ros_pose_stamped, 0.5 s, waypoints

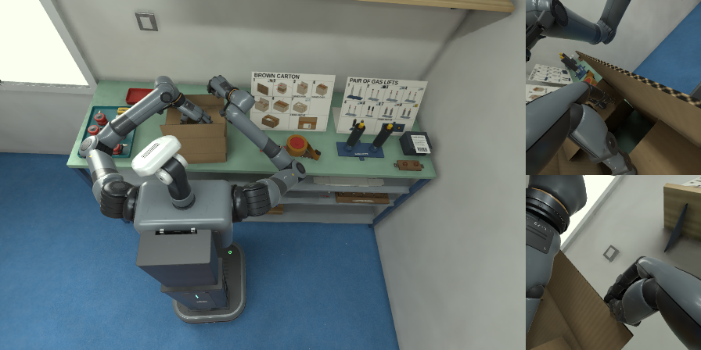R 624 -56 1126, 48 36 -80, 62 50 60, 0, tips 14 46 119, 24 51 124, 6 53 125, -13 52 121. L 499 20 1031, 1 1 -100, 25 97 1, 96, tips 17 14 122, 29 -105 124, 6 -108 125, -18 -107 121. Base. Camera -324 -156 2044, 49 -10 -86, -6 -100 8
right_pose: {position: {x: 0.6239, y: -0.0560, z: 1.1264}, orientation: {x: 0.412, y: 0.854, z: 0.283, w: 0.143}}
right_gripper: {position: 0.0000}
right_thumb: {thumb_x: 0.0137, thumb_y: 0.0459, thumb_z: 0.1190}
right_index: {index_x: 0.0239, index_y: 0.0513, index_z: 0.1244}
right_middle: {middle_x: 0.0056, middle_y: 0.0530, middle_z: 0.1253}
right_ring: {ring_x: -0.0130, ring_y: 0.0519, ring_z: 0.1212}
left_pose: {position: {x: 0.4990, y: 0.0199, z: 1.0310}, orientation: {x: 0.128, y: 0.992, z: 0.004, w: 0.004}}
left_gripper: {position: 0.0960}
left_thumb: {thumb_x: 0.0165, thumb_y: 0.0136, thumb_z: 0.1216}
left_index: {index_x: 0.0290, index_y: -0.1051, index_z: 0.1238}
left_middle: {middle_x: 0.0056, middle_y: -0.1085, middle_z: 0.1246}
left_ring: {ring_x: -0.0180, ring_y: -0.1068, ring_z: 0.1206}
base: {forward: 0.0000, left: 0.0000, turn_left: 0.000}

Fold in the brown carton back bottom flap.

right_pose: {position: {x: 0.5834, y: -0.0573, z: 1.0898}, orientation: {x: 0.371, y: 0.877, z: 0.281, w: 0.121}}
right_thumb: {thumb_x: 0.0180, thumb_y: 0.0664, thumb_z: 0.1067}
right_index: {index_x: 0.0230, index_y: 0.0347, index_z: 0.1161}
right_middle: {middle_x: 0.0056, middle_y: 0.0429, middle_z: 0.1204}
right_ring: {ring_x: -0.0125, ring_y: 0.0518, ring_z: 0.1212}
left_pose: {position: {x: 0.5008, y: 0.0199, z: 1.0225}, orientation: {x: 0.126, y: 0.992, z: 0.005, w: 0.001}}
left_gripper: {position: 0.0958}
left_thumb: {thumb_x: 0.0188, thumb_y: 0.0106, thumb_z: 0.1226}
left_index: {index_x: 0.0289, index_y: -0.1067, index_z: 0.1230}
left_middle: {middle_x: 0.0056, middle_y: -0.1064, middle_z: 0.1247}
left_ring: {ring_x: -0.0178, ring_y: -0.1060, ring_z: 0.1210}
base: {forward: -0.0001, left: 0.0000, turn_left: 0.000}
